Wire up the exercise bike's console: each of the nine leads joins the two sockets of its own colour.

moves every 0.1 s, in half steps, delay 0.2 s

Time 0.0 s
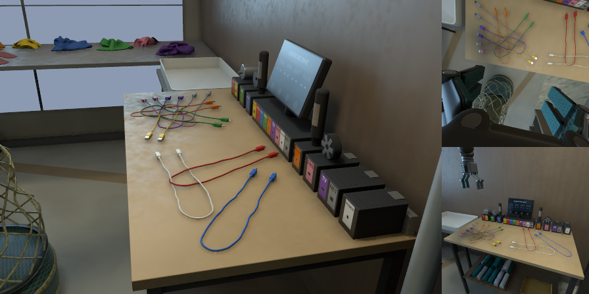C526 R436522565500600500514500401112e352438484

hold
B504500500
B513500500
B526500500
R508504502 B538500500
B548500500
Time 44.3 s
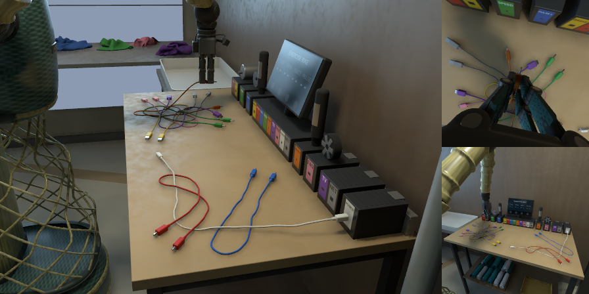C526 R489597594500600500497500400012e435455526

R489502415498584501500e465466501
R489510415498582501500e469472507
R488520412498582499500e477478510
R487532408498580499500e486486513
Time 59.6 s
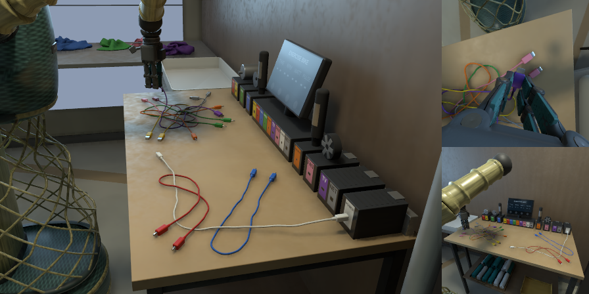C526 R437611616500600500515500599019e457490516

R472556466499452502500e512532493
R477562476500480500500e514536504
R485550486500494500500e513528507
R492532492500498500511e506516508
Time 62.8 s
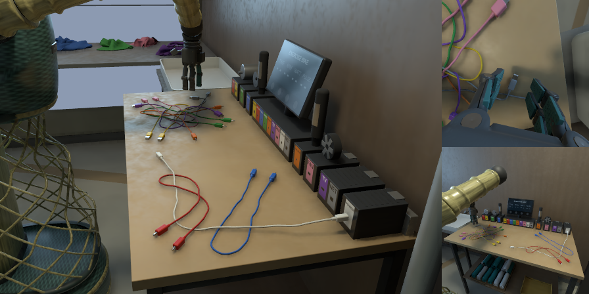C526 R474616637500600500534500594055e462502532

R501510498500506500500
R501524498500508500473
R501540498500510500500
R500548500500510500500e507524506
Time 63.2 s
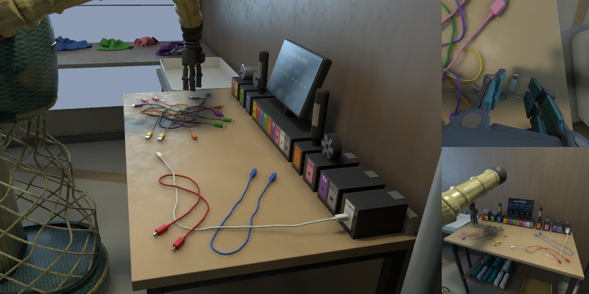C526 R475618636500600500537500593027e462503533

R498538499
R498522499
R500508500
hold
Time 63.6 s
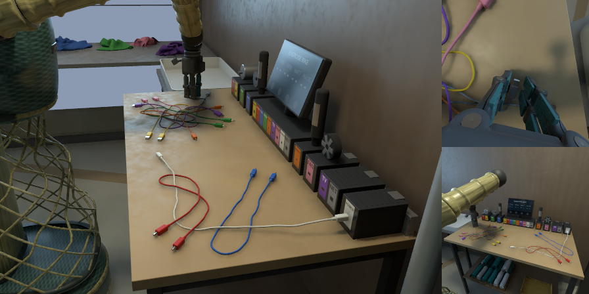C526 R475626636500600500542501591027e463507535

R500500500
R500500500502500501473
hold
R498500499
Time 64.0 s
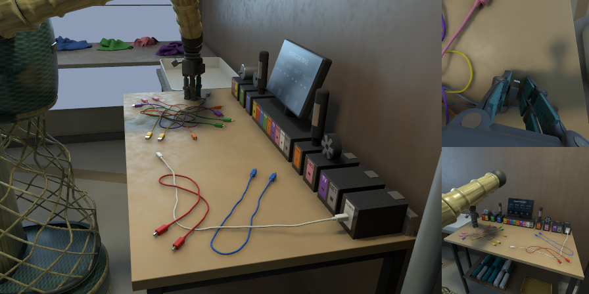C526 R475627636500600500542500591027e463507535

hold
hold
hold
hold
hold
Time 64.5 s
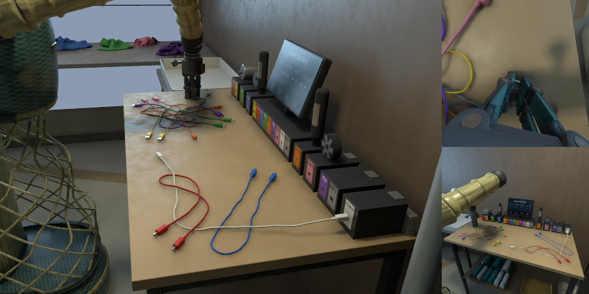C526 R475627636500600501542500591015e463507534

R500502500
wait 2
R492490498498494499500
R484480492498484499500
R468474479501462498500e497484470
R453476465500440500500e499490456
R448484453500426500500e499492448
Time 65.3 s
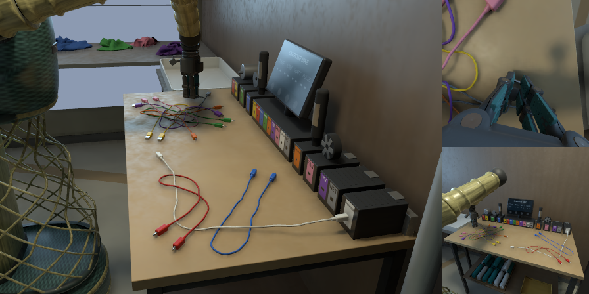C526 R471624634501600500528500596015e462505532

R450494448499418502500e500500446
R463498443499414502500e499504440
R476500440499416502500e498506435
R485500447499428502500e498508444
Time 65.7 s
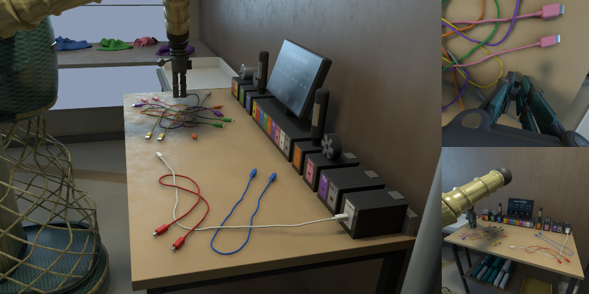C526 R461622623501600500469500595015e462504520

R490502460500446500500e498506460
R496502483498476499500e499500481
R501502502498506499500e501502504
R506506524498540499500e504500526
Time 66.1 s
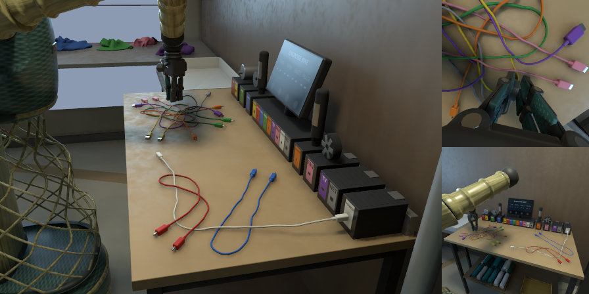C526 R458622614500600501435500576015e462505510

R510510540500564500500e505500545
R511514544500570500500e504500549
R510516542500564500500e504506547
R508518527500542500500e504508534
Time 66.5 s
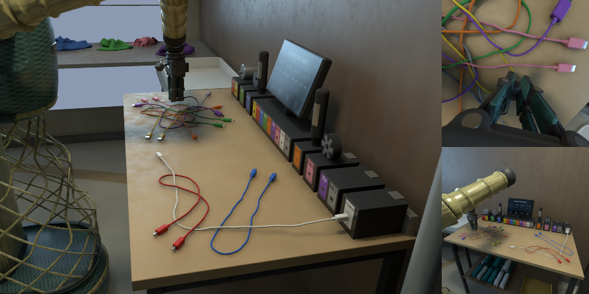C526 R460624621500600500469500595015e463505519

R505516512501520498511
R501510502502508499500
hold
R500500500
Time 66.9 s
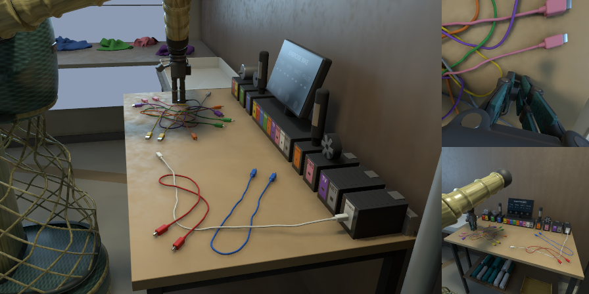C526 R462627625500600500490500599026e463506523

hold
hold
hold
hold
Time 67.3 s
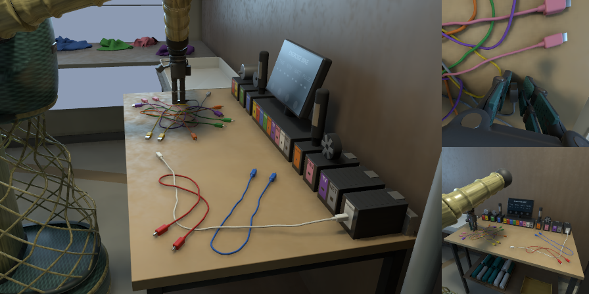C526 R462627625500600500490500599026e463506523

R500486500
R500470500
R499452498498498499500e493478488
R498446493498492499505e491474479
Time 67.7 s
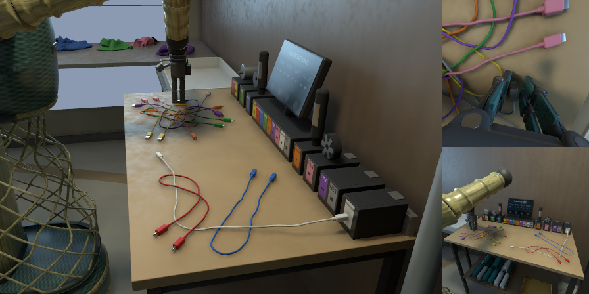C526 R462624625500600501490500599026e462504523

R497460479500478500500
R496480466499466502503
R496496466499466502500
R496502474500474500500
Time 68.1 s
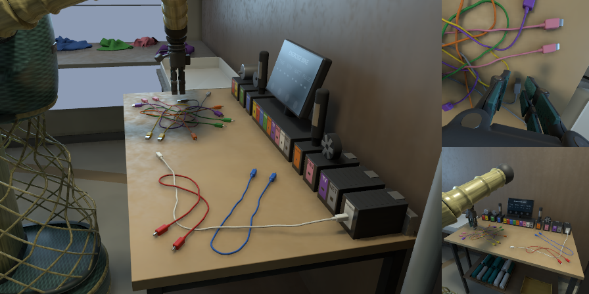C526 R461616621500600500475500597034e461500516

R497502487500486500500
hold
hold
hold
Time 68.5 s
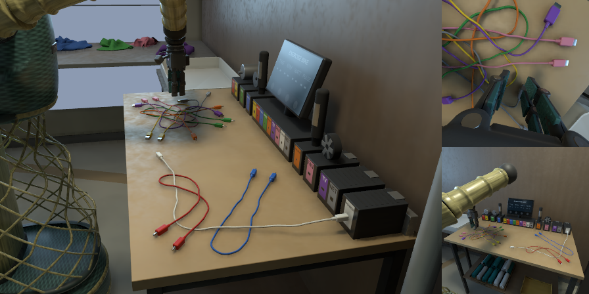C526 R461616617500600500463500593034e460500513

R501512496500508500488e502510499
R502526494500516500500e506518502
R504540493500518500500e507520504
R503546495500516500500e508522508
R501540498e508522510
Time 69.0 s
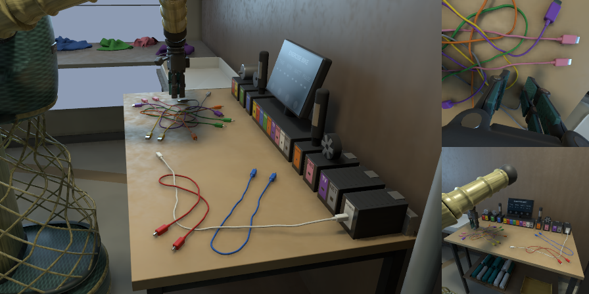C526 R461620616500600500470500595034e461503513

R500526500
R500512500
hold
hold
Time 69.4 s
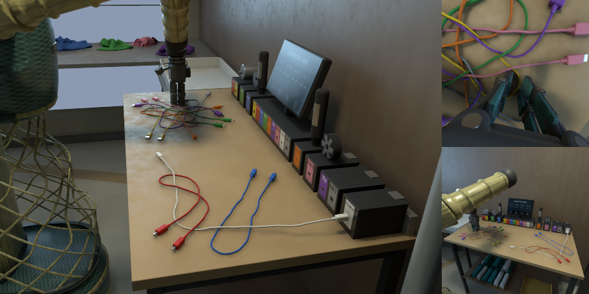C526 R461627616500600500475500597022e463506514

R498498499500500500478
hold
hold
R499500502
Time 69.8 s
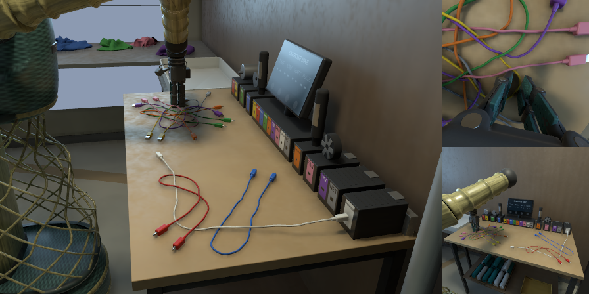C526 R461627615500600500475500597006e463506514

hold
hold
R500500500
hold
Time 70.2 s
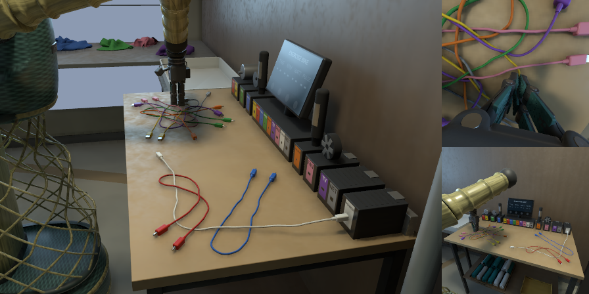C526 R461627616500600500475500597003e463506514

hold
R499490502
R501478502
R505462505500504500500
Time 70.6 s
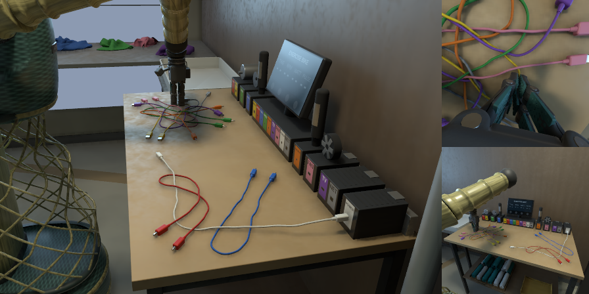C526 R461627616500600500475500597003e463506514

R508450508500508500500e491476494
R518448511500522500500e491476496
R526452513500538500500e491476502
R532458519500554500500e493476513
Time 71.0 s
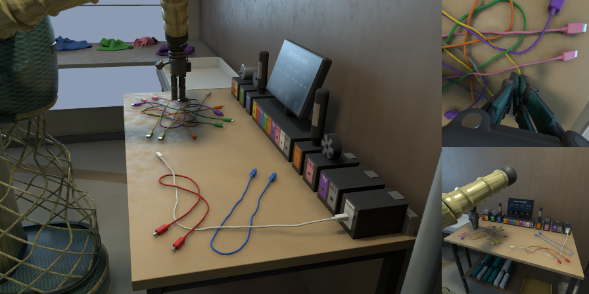C526 R463619617500600500480500598003e461501513

R533468523500568500500e494476523
R528480528500576500500e493476533
R519492532500578500500e493478542
R508504539500578500500e495484552
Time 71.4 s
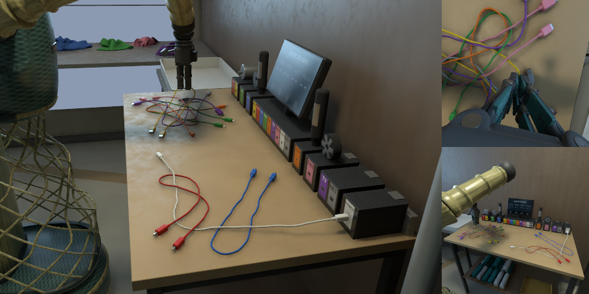C526 R470610622500600500531500595003e459495517

R501514546501576498500e497490559
R495528544501562498500
R496538538501544498500
R499546527500524500500
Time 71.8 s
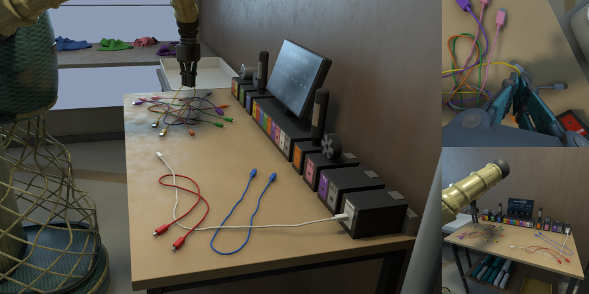C526 R471613631500600500576500565003e459493529

R501548519500510500500
R503540511e510530517
R503526505e507520506
R501512502
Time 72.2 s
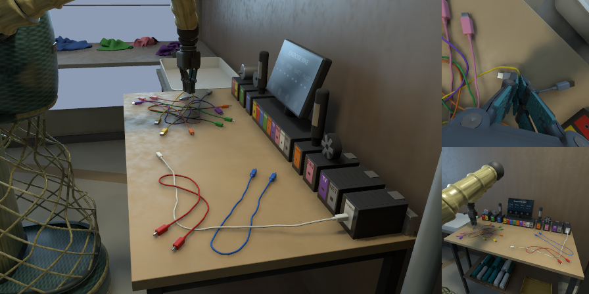C526 R471622635500600500583500556003e460498537

hold
hold
hold
hold
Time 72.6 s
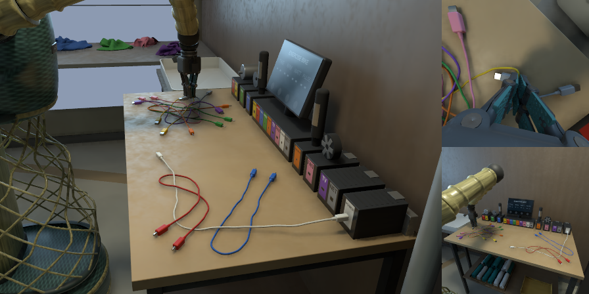C526 R472625635500600500583500556003e460499538

hold
hold
hold
hold
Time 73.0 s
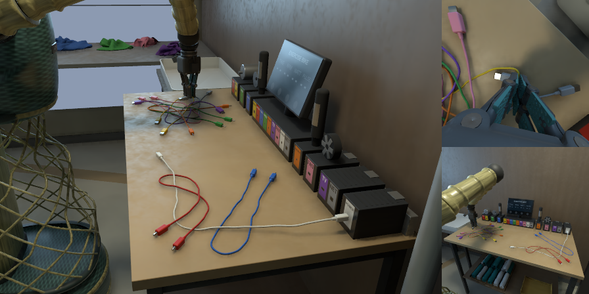C526 R472625635500600500583500556003e460499538

hold
hold
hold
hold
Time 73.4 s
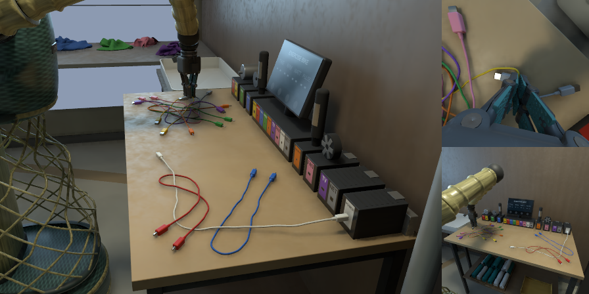C526 R472625635500600500583500556003e460499538

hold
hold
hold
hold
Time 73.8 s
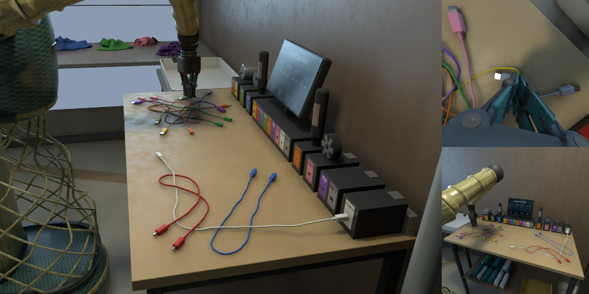C526 R472625635500600500583500556003e460499538

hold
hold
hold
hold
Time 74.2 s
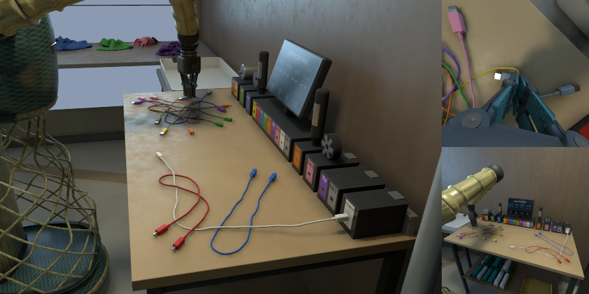C526 R472625635500600500583500556003e460499538

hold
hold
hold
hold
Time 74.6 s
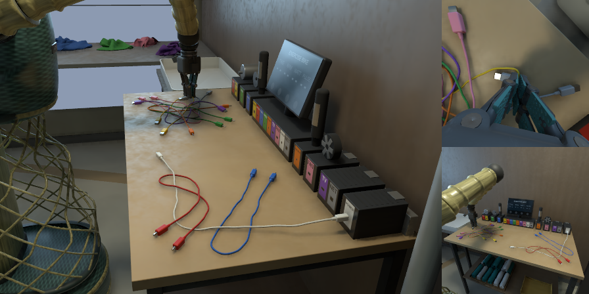C526 R472625635500600500583500556003e460499538

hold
R500496500500500500512
R500494500
R500494500
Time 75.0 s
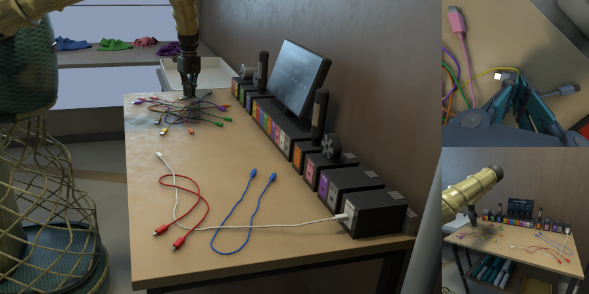C526 R472625635500600500583500556003e460499538

R498494499
R500484500
R502472499500500500504
R509454490e494480474
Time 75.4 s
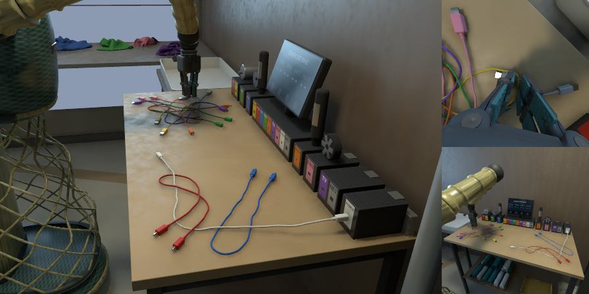C526 R472622635500600500583500556016e460498537

R521446474500498500512
R544456449500494500500
R562474429499490502514e501500426
R574484416499490502500e503510418
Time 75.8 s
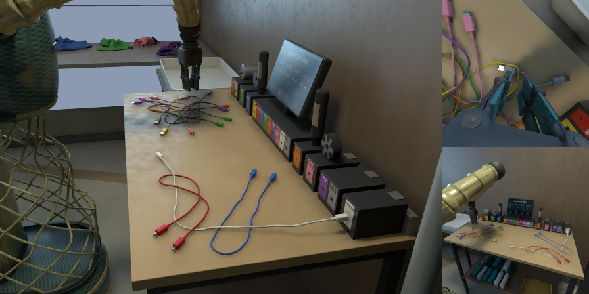C526 R475613632501600500582499558032e459493529

R576488412500490500512e500510419
R573496418500490500500e500514428
R564510428500490500500e502522443
R547526448e503522464
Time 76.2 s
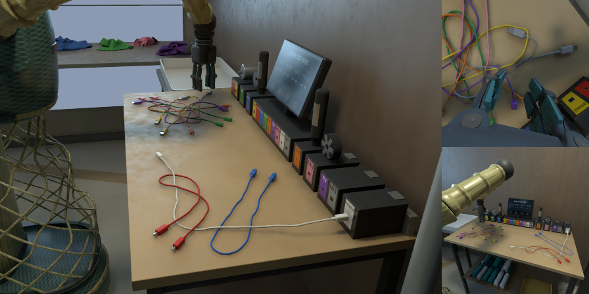C526 R492610611500600501577500564055e459496512

R526532470498498499500e504518485
R511522488e505514497
R503508497
R500504500
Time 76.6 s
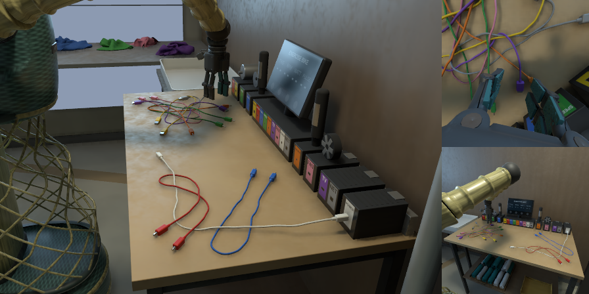C526 R499615604499600500575500567055e460501506

hold
hold
hold
hold
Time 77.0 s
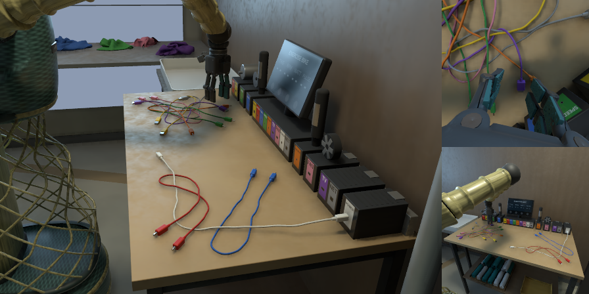C526 R500616603500600500575500566055e460501507

hold
R509502498500498500477
R520508495501496498500
R534518490500492500500
R540526490500490500489
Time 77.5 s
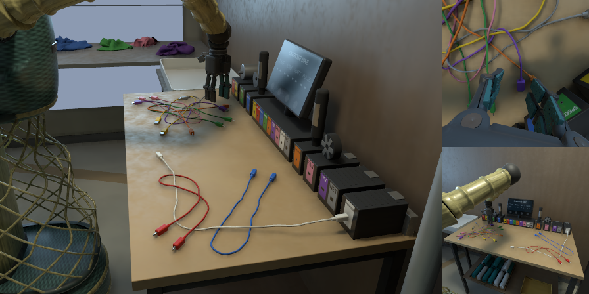C526 R501616603500600500574500567050e460502507

R529534493
R511538497e508528502
R502530501
R502518501
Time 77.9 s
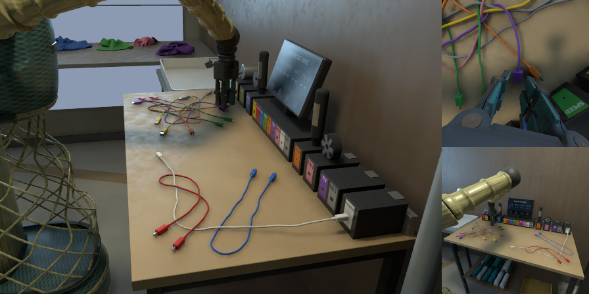C526 R507623601500600500571500571030e462508507

R500508500
hold
hold
R500500500500500500470
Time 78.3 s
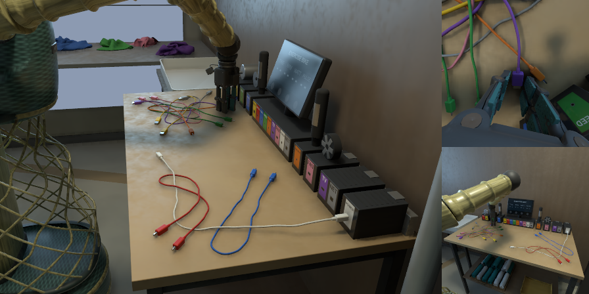C526 R508626601500600500571500571030e463509508

hold
hold
hold
hold
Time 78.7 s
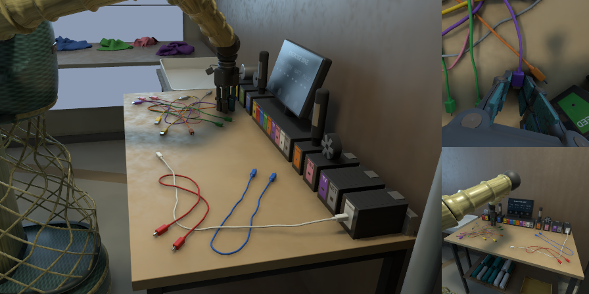C526 R508626601500600500571500571019e463509508

hold
R495486503500498500500
R491470504500494500500
R481444508500486500500
R472426513500474500500e487464486
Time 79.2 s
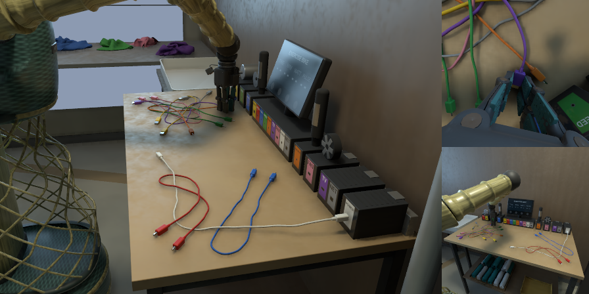C526 R507625601500600500570500572019e462507507

R460420521500456500500e487466486
R450424526499436502500e488470489
R444430531499424502500e489476493
R441436534500420500500e493482496
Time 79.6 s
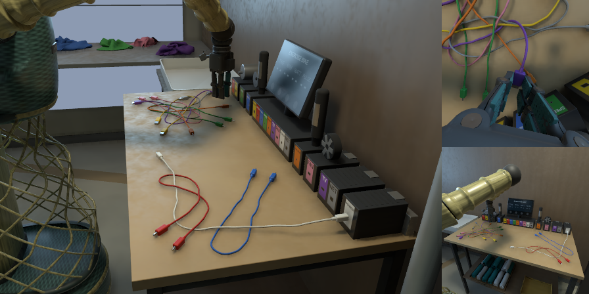C526 R499607606500600500543500590019e459499505

R435448537500418500500e495488503
R430462540499416502500e500494508
R425480543499416502500e504504516
R422490544499418502500e507506522
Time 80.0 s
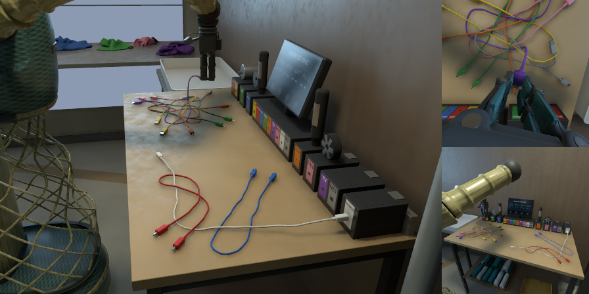C526 R487597612501600500490500600019e458496505

R418502545499418502500e508510527
R416508546499418502500e510516532
R416514546500422500500e511518538
R418520545502426501500e510516542
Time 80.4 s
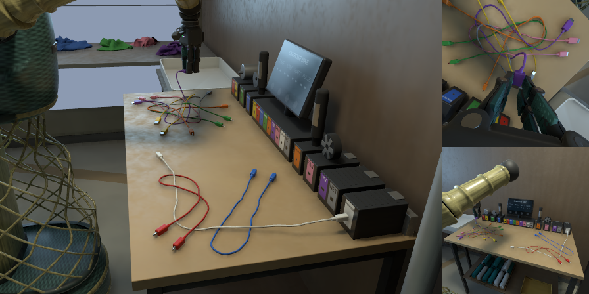C526 R470595622500600500434501575019e459498511

R422534544501434502500e513524547
R429548544499444502500e515534553
R439560542500454500500e514538557
R446566540500462500500e512540557
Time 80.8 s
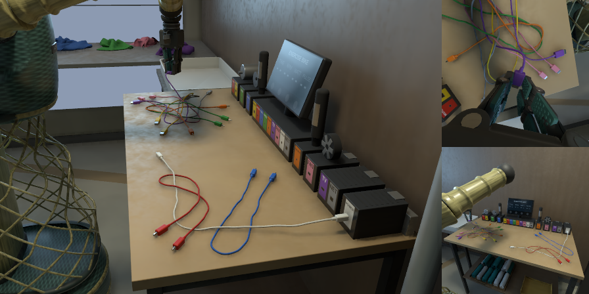C526 R452601631500600500405500531019e462503522

R458562535502470501500e509540552
R475560531502476501500e507538543
R503560528500484500500e508540533
R523558523500492500500e508542525
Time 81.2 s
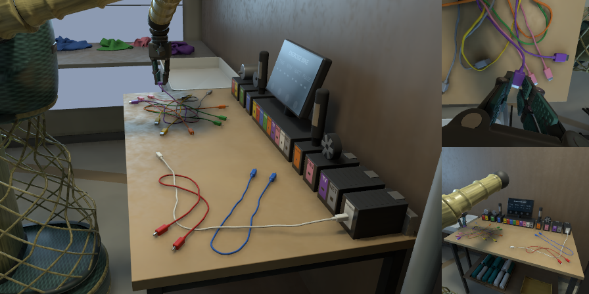C526 R442615640500600500400500504019e464511533

R521542514e506534516
R511526505500498500511
R504512501
hold
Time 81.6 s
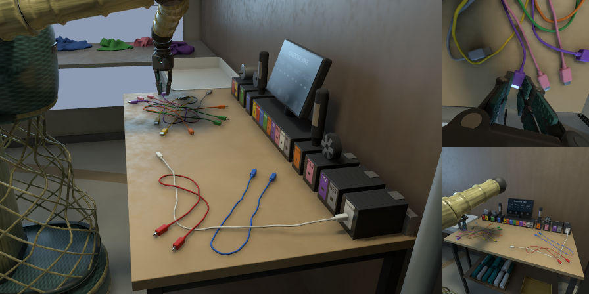C526 R445626644500600500400500498019e466519537

hold
hold
hold
hold
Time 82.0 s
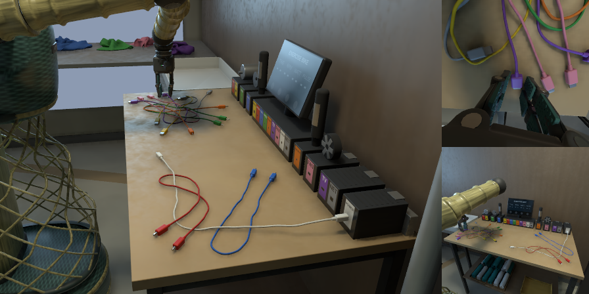C526 R446627644500600500400500498030e466519537

hold
R500484500
R498466499500502500500
R499446498501508498500e495470486
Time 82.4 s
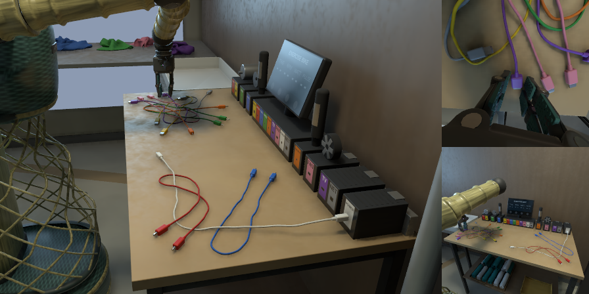C526 R446627644500600500400500498030e465518537

R497436497500518500504
R495450495500542500500
R494476492500566500506e493474494
R492492492500578500500e495482495
